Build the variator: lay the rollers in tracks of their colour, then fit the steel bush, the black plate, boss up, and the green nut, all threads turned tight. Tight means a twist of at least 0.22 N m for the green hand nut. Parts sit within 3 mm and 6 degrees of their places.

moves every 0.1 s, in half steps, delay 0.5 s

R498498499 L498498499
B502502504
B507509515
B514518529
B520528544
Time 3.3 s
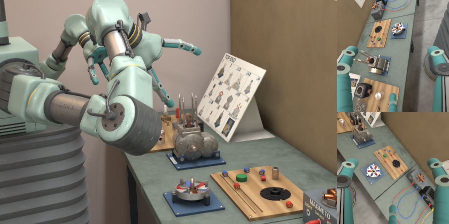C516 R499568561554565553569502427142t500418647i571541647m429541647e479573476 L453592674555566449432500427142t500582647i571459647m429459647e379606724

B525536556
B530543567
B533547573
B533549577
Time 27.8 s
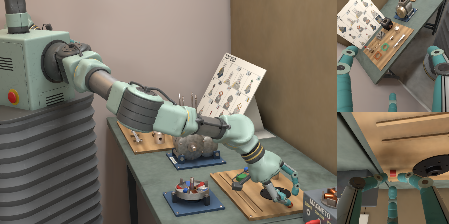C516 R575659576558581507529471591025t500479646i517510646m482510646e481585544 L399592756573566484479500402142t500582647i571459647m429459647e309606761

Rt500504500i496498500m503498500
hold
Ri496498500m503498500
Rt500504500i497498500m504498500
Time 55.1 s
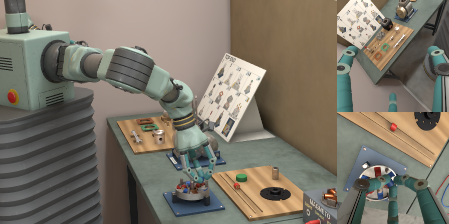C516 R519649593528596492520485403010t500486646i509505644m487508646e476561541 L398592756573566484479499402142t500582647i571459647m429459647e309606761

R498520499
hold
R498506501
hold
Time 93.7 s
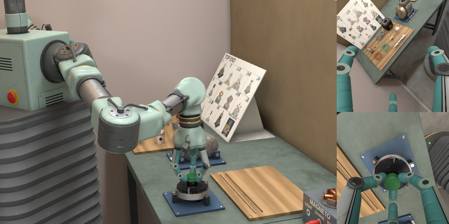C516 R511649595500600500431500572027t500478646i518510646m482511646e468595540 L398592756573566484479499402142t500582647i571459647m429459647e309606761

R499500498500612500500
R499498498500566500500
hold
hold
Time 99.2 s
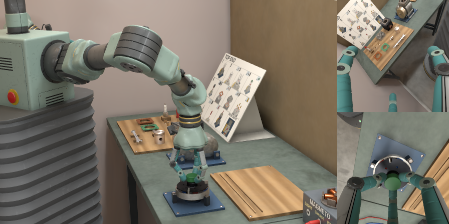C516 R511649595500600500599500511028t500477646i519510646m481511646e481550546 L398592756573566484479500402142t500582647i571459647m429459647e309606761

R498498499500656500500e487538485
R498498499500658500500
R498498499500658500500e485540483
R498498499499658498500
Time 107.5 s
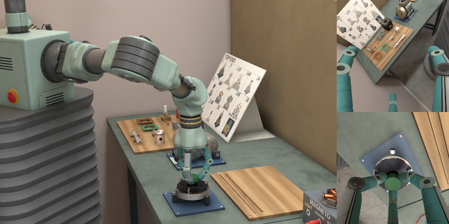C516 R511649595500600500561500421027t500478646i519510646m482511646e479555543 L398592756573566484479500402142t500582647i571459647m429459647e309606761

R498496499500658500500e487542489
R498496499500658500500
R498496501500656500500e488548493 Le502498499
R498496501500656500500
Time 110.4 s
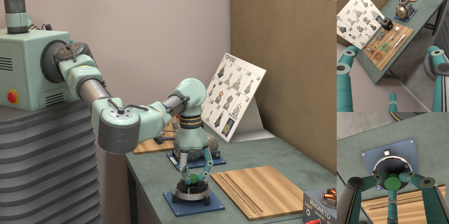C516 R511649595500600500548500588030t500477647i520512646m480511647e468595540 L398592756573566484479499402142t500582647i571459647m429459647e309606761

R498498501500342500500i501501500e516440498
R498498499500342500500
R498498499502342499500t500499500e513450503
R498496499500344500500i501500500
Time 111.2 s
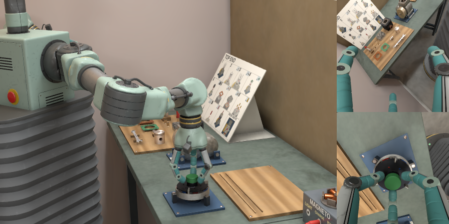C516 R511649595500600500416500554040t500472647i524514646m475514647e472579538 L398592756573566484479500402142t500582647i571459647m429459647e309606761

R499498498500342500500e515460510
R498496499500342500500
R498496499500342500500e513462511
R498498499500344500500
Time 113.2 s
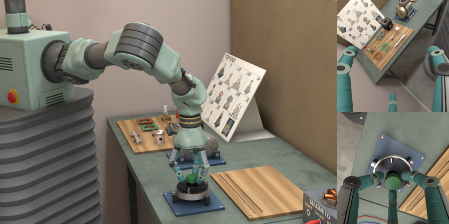C516 R511649595500600500598500520041t500471647i525514646m475514647e482549546 L398592756573566484479499402142t500582647i571459647m429459647e309606761

Rt500505500i496498500
Rt500505500i496498500m505497500
Rt500505500i496498500
Rt500501500i499500500m501499500
Rt500505497i493496497m507496496
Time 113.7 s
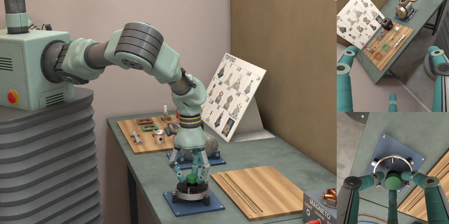C516 R511649595500600500597500523038t500473647i524513646m477513647e482548547 L398592756573566484479500402142t500582647i571459647m429459647e309606761

R500498500t500510495i487493494m513492493
R500498500500508500500t500513494i484490492m517490491
R500496500500546500500i484491492
R500496500500592500500i485492492e492522488
R498496499499630498500m515492492
R498496499499648498500
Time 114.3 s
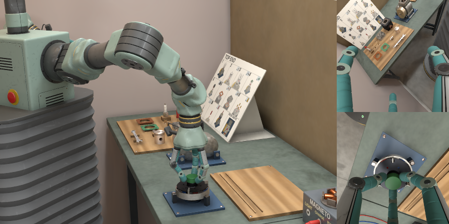C516 R511649595500600500597500523029t500478647i520512647m481511647e482548547 L398592756573566484479500402142t500582647i571459647m429459647e309606761

R498496499499654498500e487534483
R498496499500656500500
R499496498500658500500e487540485
R499496498500658500500
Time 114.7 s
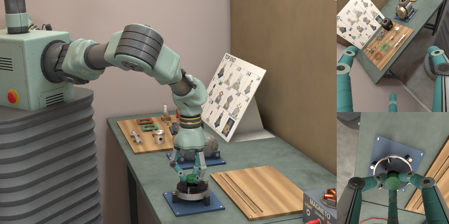C516 R511649595500600500600500496027t500479646i519510646m482511646e482549546 L398592756573566484479499402142t500582647i571459647m429459647e309606761

R499496498499658498500e489540489
R498496499499658498500
R498496499499658498500e486540487
R498496499500658500500i484494493m515491492
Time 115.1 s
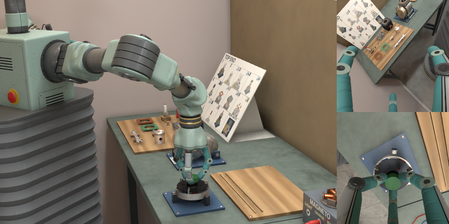C516 R511649595500600500566500425027t500479646i519510646m482511646e480554544 L398592756573566484479499402142t500582647i571459647m429459647e309606761

R498496499500658500500e490546493
R498496499500658500500
R498496499500658500500e489546491
R498496499500656500500
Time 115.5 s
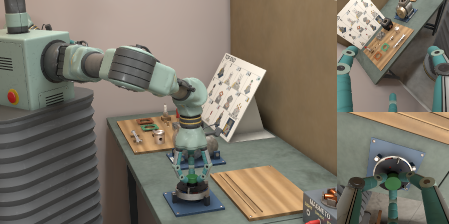C516 R511649595500600500489500401027t500479646i519510646m482511646e477560541 L398592756573566484479500402142t500582647i571459647m429459647e309606761

R498496499500656500500e489552497
R498496499500658500500
R498496501500658500500
R498496501500658500500e489554499
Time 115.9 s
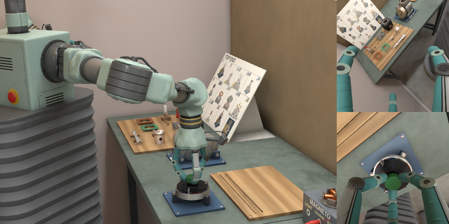C516 R511649595500600500418500442027t500479646i519510646m481511646e475567540 L398592756573566484479500402142t500582647i571459647m429459647e309606761

R498496501500658500500
R498496501500658500500e488560501
R498496501500656500500
R498496501500656500500e487564506
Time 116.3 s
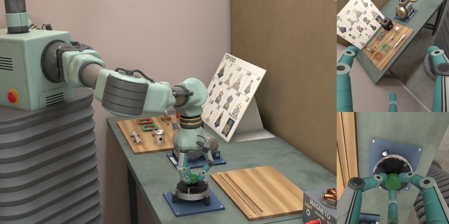C516 R512649595500600500402500521027t500479646i519511646m481511646e473574538 L398592756573566484479499402142t500582647i571459647m429459647e309606761

R498496501500656500500
R498496501500650500500
R498496501500612500500
hold
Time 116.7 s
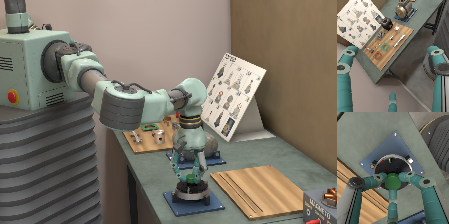C516 R511649595500600500451500587027t500479646i519511646m482511646e471582538 L398592756573566484479500402142t500582647i571459647m429459647e309606761

hold
hold
hold
hold
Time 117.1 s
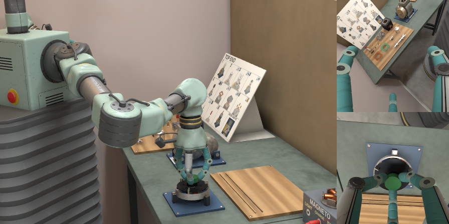C516 R511649595500600500529500596027t500479646i519511646m482511646e469591539 L398592756573566484479500402142t500582647i571459647m429459647e309606761

R498496501499494498500t500509496i488495494m512493494
R498496501499480498500t500503499i496498498m504498498
R498496501499442498500t500499500i501500500m499500500e503482495
R498496501502400499500t500498500i502501500m498501500
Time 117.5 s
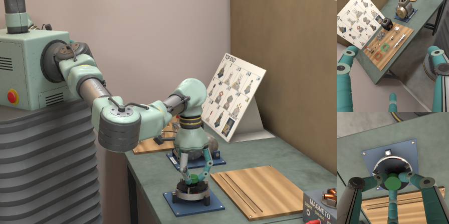C516 R511649595500600500547500588027t500479646i519511646m481511646e468594540 L398592756573566484479500402142t500582647i571459647m429459647e309606761

R499496498502368499500t500497500i503502500m498502500e509454493
R499496498500352500500t500496500i504502500m497503500
R499498498500346500500e515440496
R498498499500344500500
R498498499500342500500t500499500i501501500m498501500e515446500
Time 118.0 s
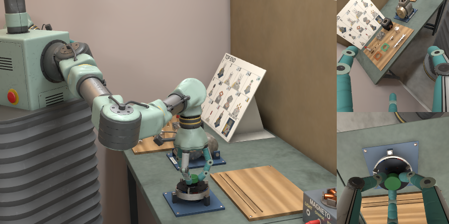C516 R511649595500600500533500594030t500477646i520511646m480511647e469593540 L398592756573566484479500402142t500582647i571459647m429459647e309606761

R498498499500342500500t500499500
R498498501500342500500e515450502
R498498499500344500500
R498498501500344500500e518454505
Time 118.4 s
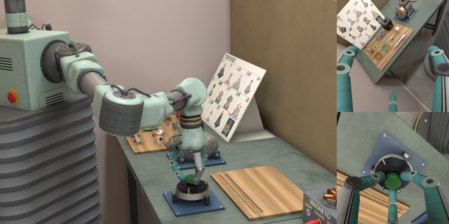C516 R512649595500600500458500591038t500473647i524513646m477513647e470585538 L398592756573566484479499402142t500582647i571459647m429459647e309606761

R498498499500344500500
R498498499500342500500e518458512
R498496499500342500500
R498496501500342500500
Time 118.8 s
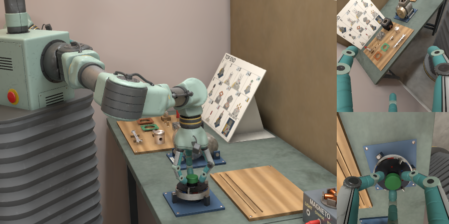C516 R511649595500600500404500529040t500472647i524514646m475514647e472576538 L398592756573566484479500402142t500582647i571459647m429459647e309606761

R498496499500344500500e516458512
R498498501500344500500
R498498499500344500500e514466513
R498498499501342502500
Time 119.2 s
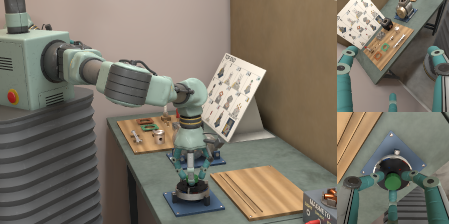C516 R511649595500600500414500449040t500472647i524514646m475514647e475569539 L398592756573566484479500402142t500582647i571459647m429459647e309606761

R498498499500342500500e511468511
R498498499500342500500
R498498499500342500500
R498498499500342500500e516468518
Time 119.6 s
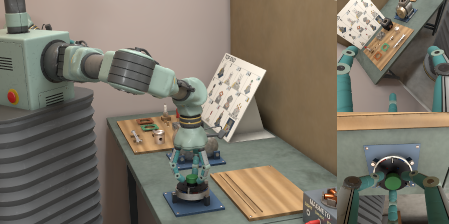C516 R511649595500600499480499402040t500472647i524514646m475514647e477562541 L398592756573566484479499402142t500582647i571459647m429459647e309606761

R498498501500344500500
R500496500500344500500e513472515
R499496498500350500500
R498496499500388500500
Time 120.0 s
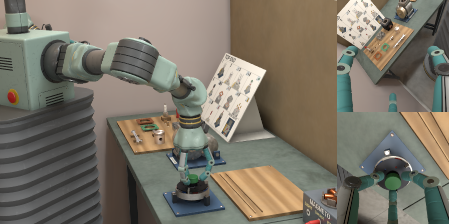C516 R511649595500600499559499420040t500472647i524514646m475514647e479556543 L398592756573566484479500402142t500582647i571459647m429459647e309606761

R498498499
R498498501500472500500
hold
hold
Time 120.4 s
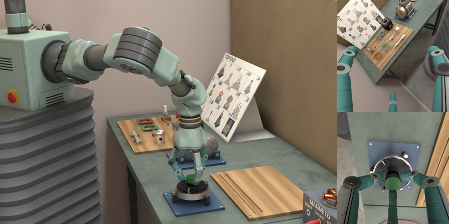C516 R511649595501600500599499490040t500472647i524514646m475514647e481551545 L398592756573566484479499402142t500582647i571459647m429459647e309606761

hold
Rt500504500i497498500m504498500
Rt500505500
Rt500505500i497498500m504498500
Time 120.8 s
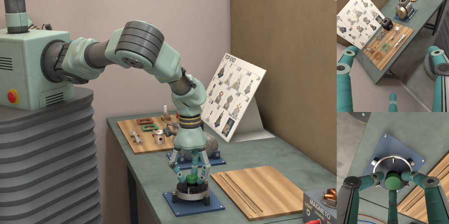C516 R511649595501600500596499528040t500472647i524514646m475514647e482548547 L398592756573566484479500402142t500582647i571459647m429459647e309606761

Rt500505500i497498500m504498500
Rt500504500i497498500m504498500
Rt500499500i497498501m501499500
Rt500504498i496498499m505497498
Rt500512495i487493494m514492493
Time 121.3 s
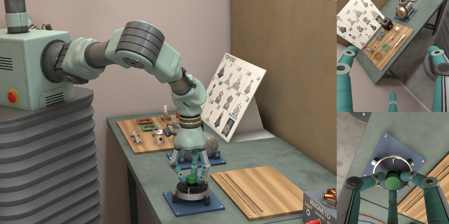C516 R511649595501600500596500528034t500476647i522513646m478512647e482548547 L398592756573566484479500402142t500582647i571459647m429459647e309606761

Rt500519491i480488488m522487487
Rt500520490i477487486m524486485
R498496499500508500500i478487487m523486486
R498496499500544500500t500519491i479487487e496514493
R498496499500586500500
R498496499500622500500
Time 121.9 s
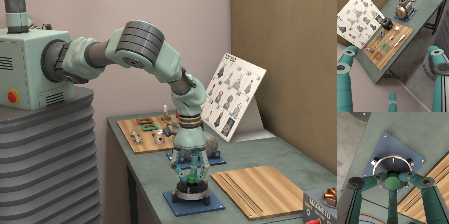C516 R511649595500600500596500528028t500478646i519511646m481511646e482548547 L398592756573566484479499402142t500582647i571459647m429459647e309606761

R498496499500640500500e490530486
R498496499500646500500
R498496499500648500500t500513494i485491492m514488492e487536485
R498496499500650500500
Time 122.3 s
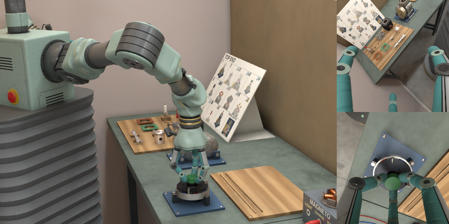C516 R511649595500600500598500518026t500479646i519511646m482512646e482548547 L398592756573566484479499402142t500582647i571459647m429459647e309606761

R498496501500650500500e487538485
R498496501500650500500i484492492
R498496501500650500500
R498496501500650500500e489536489
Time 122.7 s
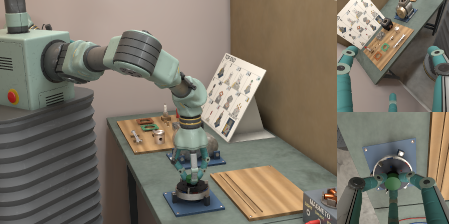C516 R511650595500600500586500449026t500479646i519510646m483512646e481552545 L398592756573566484479500402142t500582647i571459647m429459647e309606761

R498496501500650500500
R498496499500650500500e487542489
R498496499499650498500t500514494i484490491m515487491
R498496499499650498500e487544491
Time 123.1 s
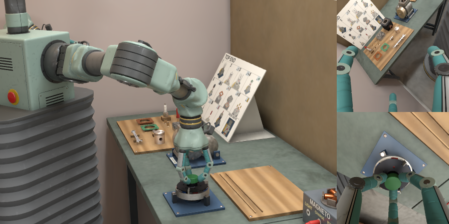C516 R511650595500600500524500403027t500479646i519511646m482511646e479558542 L398592756573566484479499402142t500582647i571459647m429459647e309606761

R498496501499648498500t500515494i483490491m516487491
R498496501500648500500t500515493e486546494
R498496501500648500500
R498496501500650500500t500517492i481489489m518486489e486552494
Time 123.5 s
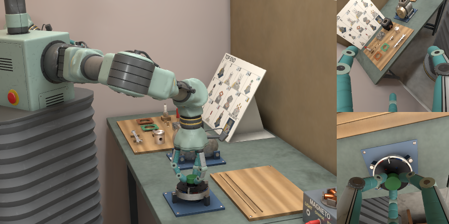C516 R511650595499600500447500415027t500479646i519511646m482511646e477563541 L398592756573566484479499402142t500582647i571459647m429459647e309606761

R498496501500650500500
R498496501500650500500
R498496499500646500500t500518491i479488487m519484487e487550499
R499496498500632500500
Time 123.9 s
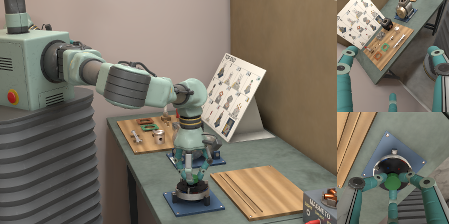C516 R511650595500600500403500477027t500479646i519511646m482511646e474569539 L398592756573566484479499402142t500582647i571459647m429459647e309606761

R498496499500616500500
R499496498500602500500i479488488m519484488e495538505
R498496499500596500500t500519491i478488487m519483487
R498496499500594500500
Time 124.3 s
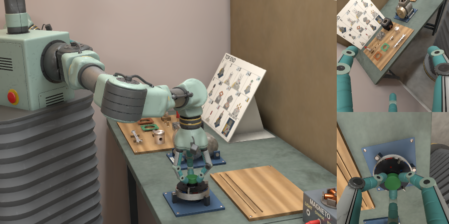C516 R511650595500600501416499554026t500479646i519510646m482511646e472577538 L398592756573566484479500402142t500582647i571459647m429459647e309606761

R498496499500592500500e495534505
R498496499500592500500i476491487m517480487
R496496499500592500500e494542508
R496496499500592500500i474493487m515478488
